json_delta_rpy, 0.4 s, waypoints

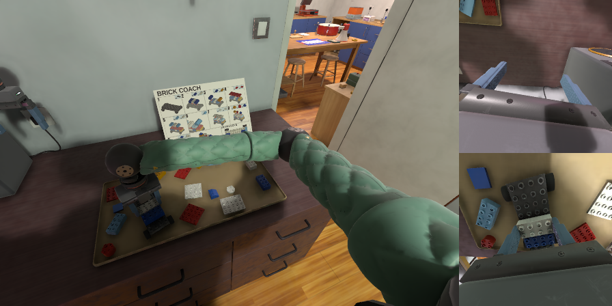R 546 173 58, 0 0 -100, 45 -89 0, 62. L 775 520 262, 0 0 -100, 0 100 0, 110. Camera 145 -12 606, 73 -16 -66, -21 -98 1

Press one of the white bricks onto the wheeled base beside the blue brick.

{"right": {"position": {"x": -0.1, "y": -0.4, "z": -11.4}, "grip": 0.48}, "left": {"position": {"x": -0.1, "y": -0.2, "z": 0.2}, "rotation": {"roll": 0.0, "pitch": -0.1, "yaw": 0.0}}}
